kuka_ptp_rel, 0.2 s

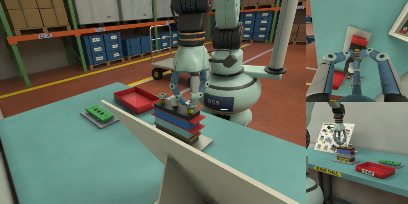R joints -4 18 98 -1 54 32, 474 34 141, 0 -1 -100, 89 -45 0, 20, tips 0 -17 145, 16 8 146, -16 8 145. Torso joints 227. Base. Camera 898 211 357, -74 -52 -42, -55 83 -7

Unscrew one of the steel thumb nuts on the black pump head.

PTP_REL {A1 0.13, A2 -0.05, A3 0.05, A4 0.67, A5 -0.10, A6 -26.09}
GRIP(18.1)
